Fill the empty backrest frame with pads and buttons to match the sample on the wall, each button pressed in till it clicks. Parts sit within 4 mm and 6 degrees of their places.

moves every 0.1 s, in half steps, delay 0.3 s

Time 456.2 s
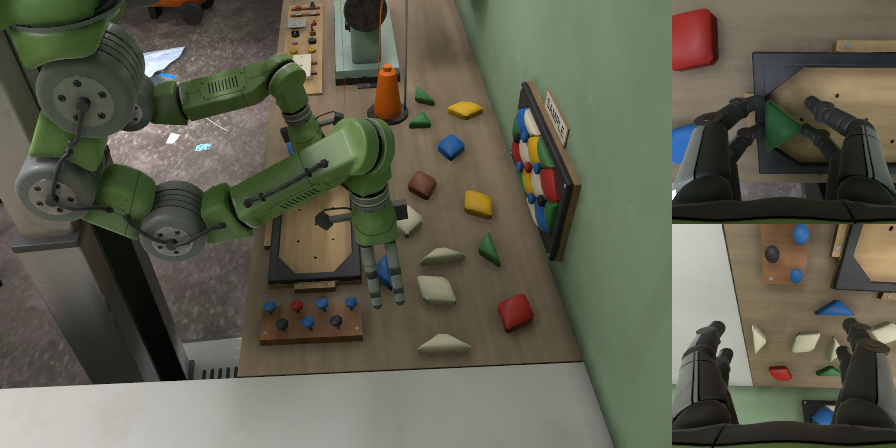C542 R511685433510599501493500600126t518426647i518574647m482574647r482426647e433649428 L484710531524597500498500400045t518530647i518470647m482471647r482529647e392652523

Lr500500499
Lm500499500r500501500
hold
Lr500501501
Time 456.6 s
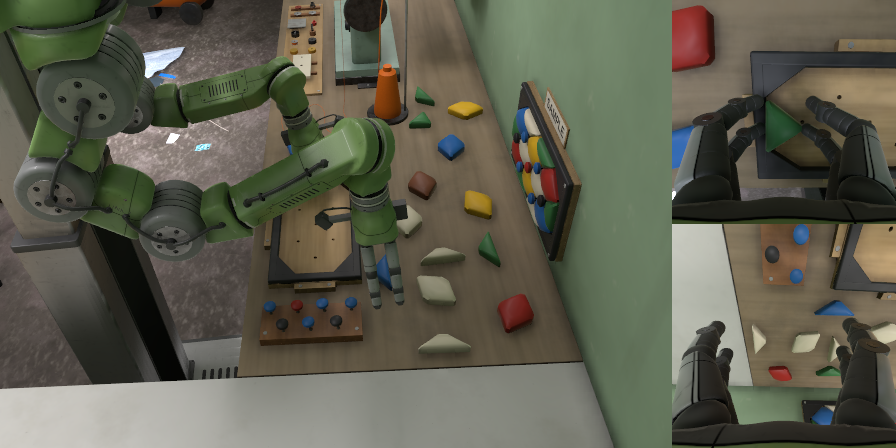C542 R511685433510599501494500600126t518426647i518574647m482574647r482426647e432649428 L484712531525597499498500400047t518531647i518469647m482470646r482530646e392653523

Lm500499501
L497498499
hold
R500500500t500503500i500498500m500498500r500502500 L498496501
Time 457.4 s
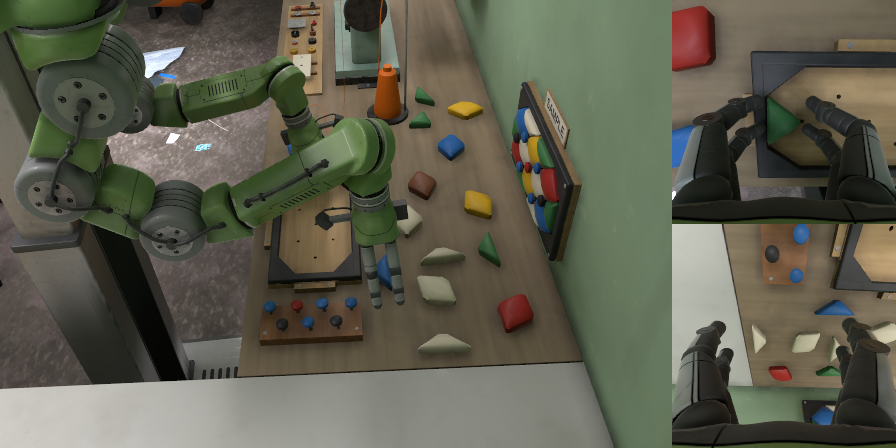C542 R512686433510599500494500600126t518428647i518572647m482572647r482428647e433649428 L484711531525597499498500400047t518531647i518469647m482469647r482531646e392653523

R598534498495526489500i500496500m500496500r500504500 L579482526495448509500
R612540496494530485500t500498501i500494501m500494501r500506501 L593490533495438509500
R618540496495532483500t500511502i500473501m500473501r500527501 L601494541495436509500
R617540497496532482500t500500499i500499499m500499499r500501499 L599496550494436507500
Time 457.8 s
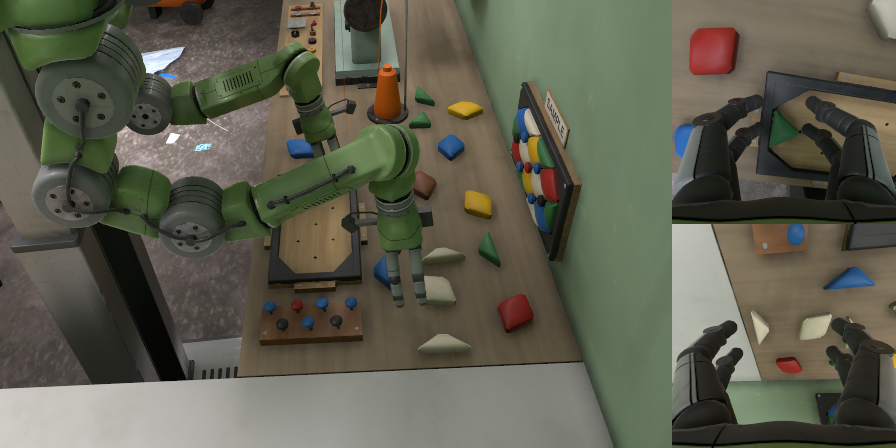C542 R525691432515599496507503600104t518441647i518561647m482561647r482439647e440648429 L492705534521598502518498402047t518531647i518469647m482469647r482531646e401655524

R617538497497532479500t500509500i500489500m500489500r500511500 L577494571495434504500
R612536496497532479500t500495498i500513498m500513498r500487498 L549492592498434501500
R592530496498526481500t500497499 L521490607496436500500
R572522499499520483500i500510499m500510499r500490499 L501486611492438497500
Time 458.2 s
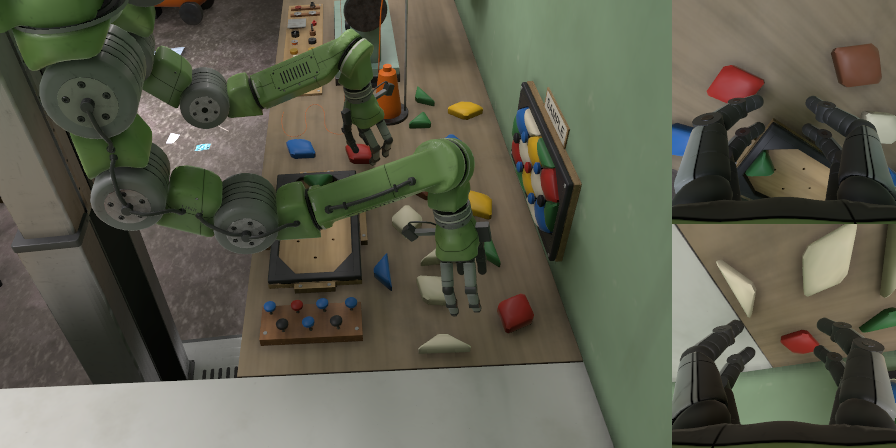C542 R552700431522597488531505595087t518445648i518548648m482548648r482452648e459650431 L514704544512599506563497422047t518531647i518469647m482469647r482531646e428656528

R549514498499514487500 L493486597492446497500
R530508498500508491500 L493488578493458499500
R514504498e512506501 L494490551497472499500e514492518
R505502498 L495494528499484498500
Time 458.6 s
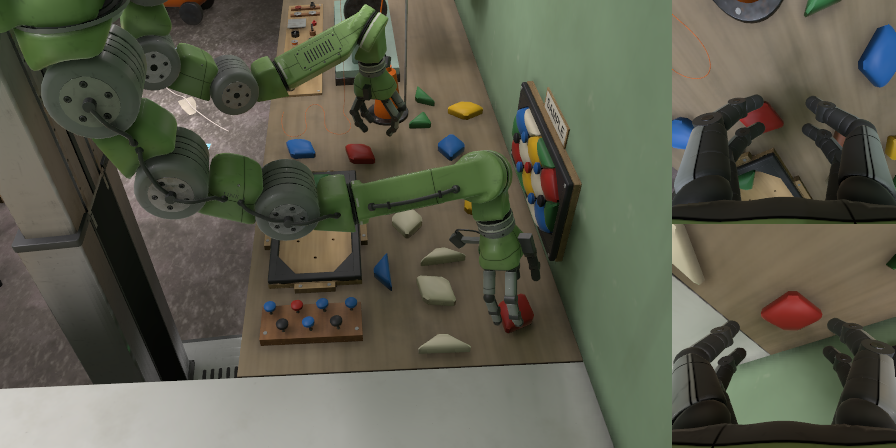C542 R571707431530594481549502587099t518443647i518557647m482557647r482443647e474646433 L519702567509599506592494460047t518531647i518469647m482469647r482531646e441653535

L498496510500492500500
L499498503
hold
hold
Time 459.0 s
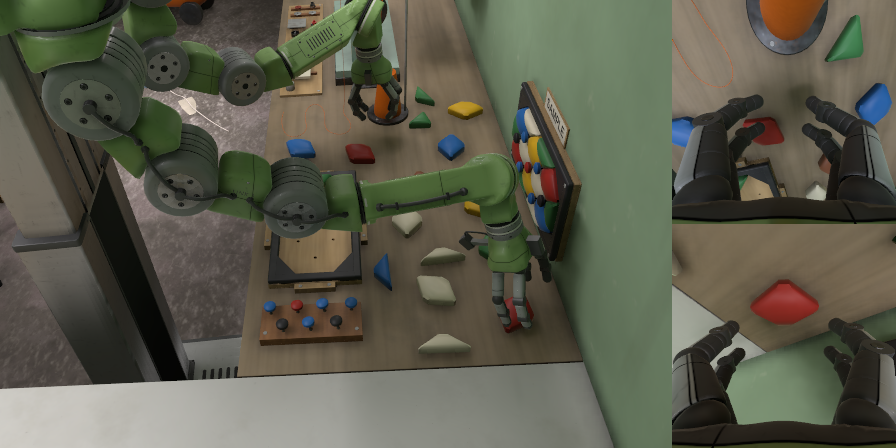C542 R575708431532593481551500586099t518442647i518558647m482558647r482442647e478646434 L518701577509600504597492479047t518531647i518469647m482469647r482531646e444652540

hold
R500510500
R500524500
R500532500
R500536500t500506500i500498500m500498500r500502500
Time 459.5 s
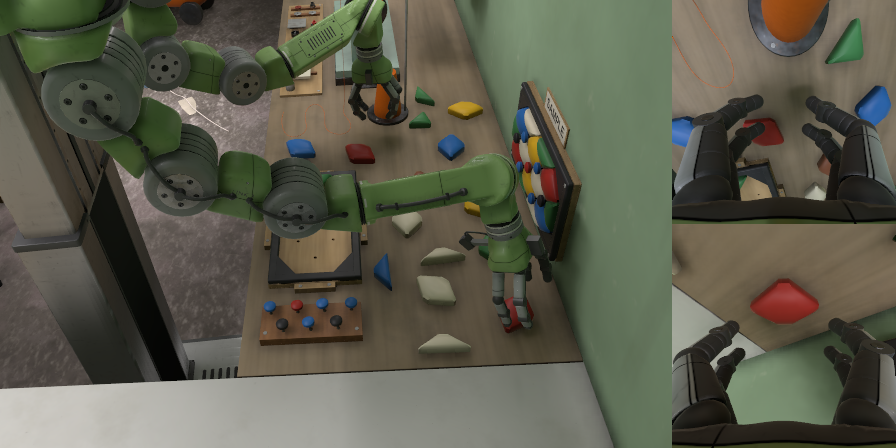C542 R575708430532593481551500586099t518442647i518558647m482558647r482442647e477646434 L518701578508600504598493479047t518531647i518469647m482469647r482531646e444652540

R500528500t500508500i500495500m500495500r500505500
R497516499t500506500
Rt500502500i500495500m500495500r500505500
R497500499i500495500m500495500r500505500
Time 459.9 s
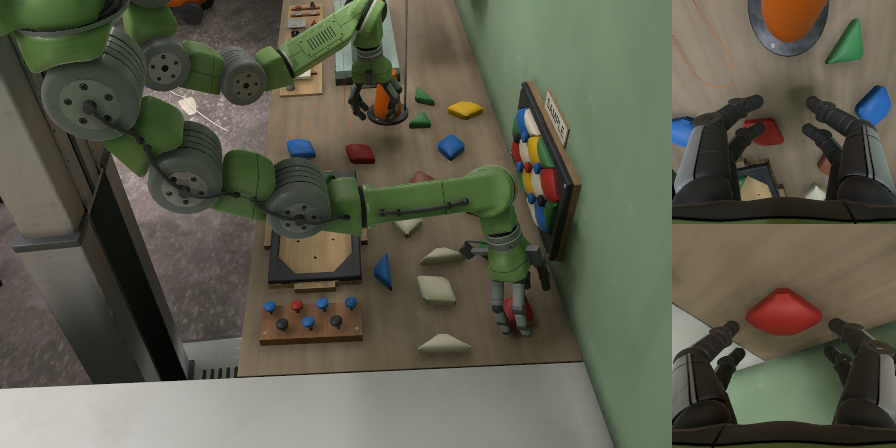C542 R575715431532593481551500586098t518443647i518558647m482558647r482442647e479646434 L518701577508600505598493479047t518531647i518469647m482469647r482531646e444652540

Ri500501500
Rt500499500i500496500m500497500r500503500
Rt500503500i500492500m500493500r500506500
hold
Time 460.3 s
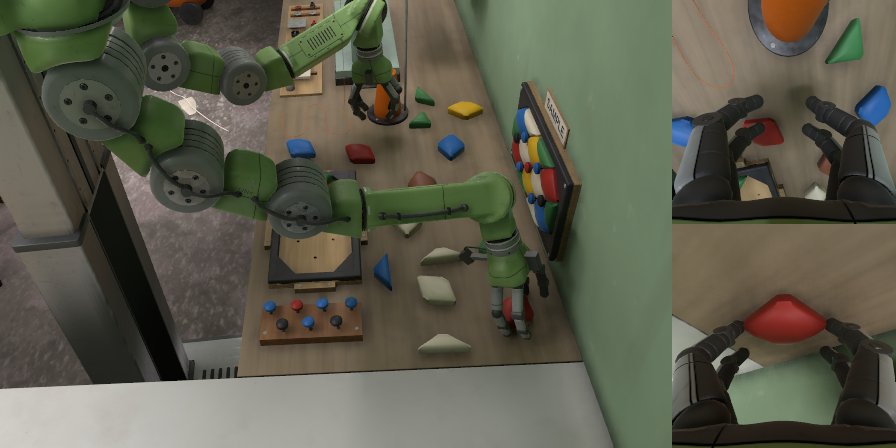C542 R575717431532593481551500586088t518449647i518553647m482552647r482448647e479646434 L518701577508600504598493479047t518531647i518469647m482469647r482531646e444652540

R497496499t500507500i500490500m500492500r500508500
R497488499t500508500i500490500m500494500r500507500
R497474499t500506500i500492500m500498500r500503500
R495452502500498500500t500505500i500493500m500501500r500499500
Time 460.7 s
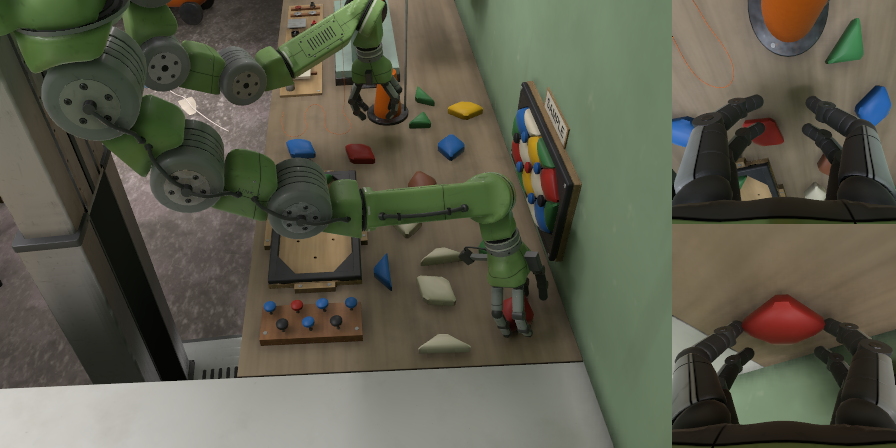C542 R575717431532593481551500586087t518448646i518551646m482545647r482455647e479646434 L518701578508600504598493479047t518531647i518469647m482469647r482531646e444652540

R486436508497490503500t500504500i500494500m500503500r500497500
R465436529492470512500t500503500i500495500m500503500r500497500
R442448547486450522500m500503500r500497500
R432470559485438524500i500496500
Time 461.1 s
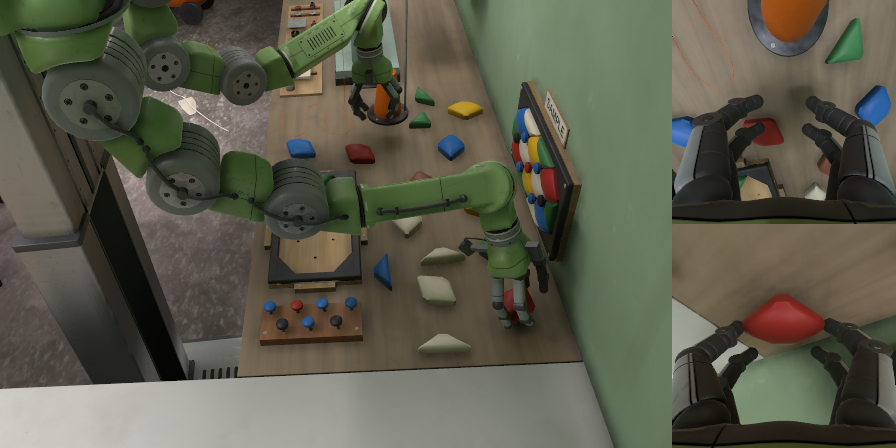C542 R575710431532593481549500587086t518449646i518551646m482542647r482458647e478646434 L518701577508600504598493479047t518531647i518469647m482469647r482531646e444652540

R429488562485434526500m500502500r500498500
R428498560488434527500
R428500560490434526500t500503500
R426500561492432526500m500501500r500499500
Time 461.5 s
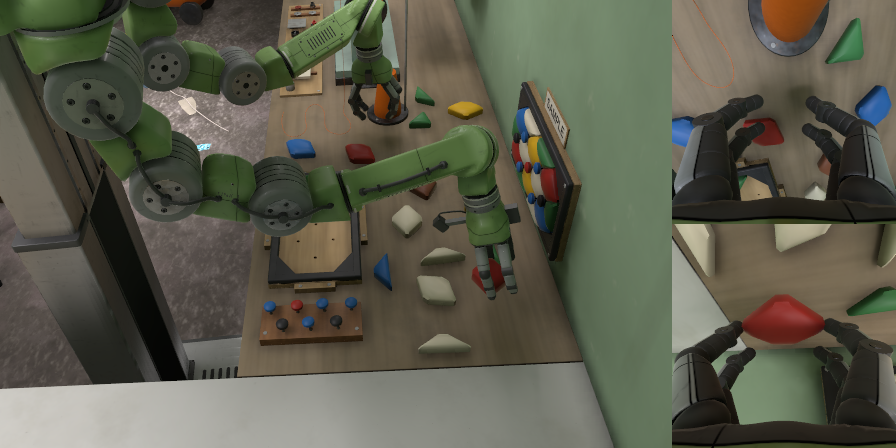C542 R562701442526595483512514598087t518448646i518551646m482544647r482455647e471647436 L518701578508600504598493479047t518531647i518469647m482469647r482531646e444652540

R427500563492432526500
R427500563493432525500
R426500561496432526500
R428500560500430524500t500502501
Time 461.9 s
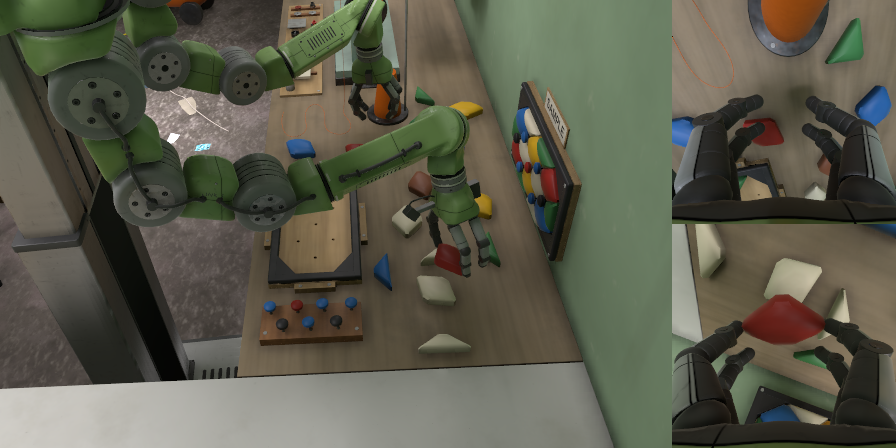C542 R547701455516598486460519589087t518448646i518551646m482545647r482455647e464647440 L518701578508600504598493479047t518531647i518469647m482469647r482531646e444652540

R428500560502430523500
R426500561502430523500
R426500561503432523500t500503500
R428500560507432521500
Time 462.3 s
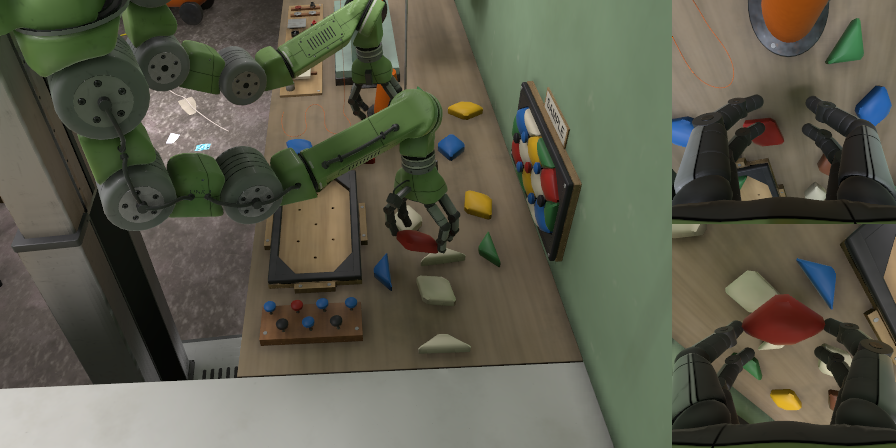C542 R531701469505599489418511556087t518448646i518551646m482546647r482454647e458646443 L518701578508600504598493479047t518531647i518469647m482469647r482531646e444652540

R428498560509432520500
R428498560510430522500
R428500560512432521500
R428500560513432519500
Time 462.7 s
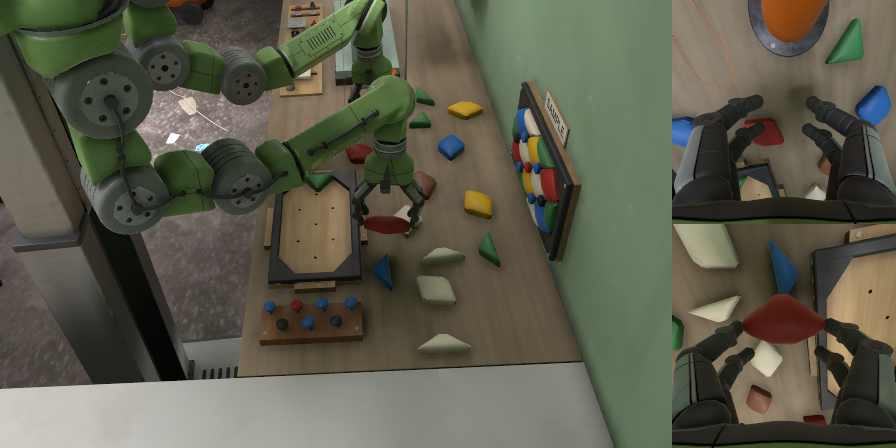C542 R515701483495600492400495508087t518448647i518551646m482546647r482454647e453644446 L518701578508600504598493479047t518531647i518469647m482469647r482531646e444652540

R427498558514432518500
R429498557519434518500
R430500559519434518500
R428500560521434517500
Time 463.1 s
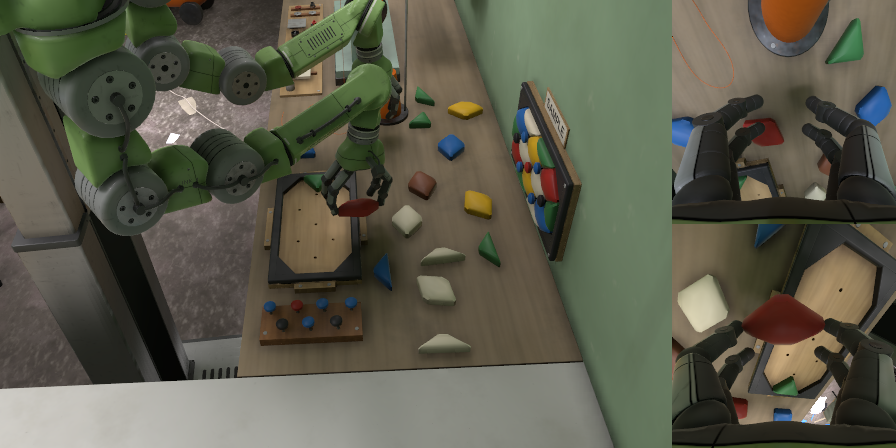C542 R499701497484598494412483456087t518448647i518551646m482546647r482454647e450641450 L518701578508600504598493479047t518531647i518469647m482469647r482531646e444652540

R428498560522436516500
R429500557525436517500
R431502557526438515500
R442508547523448512500
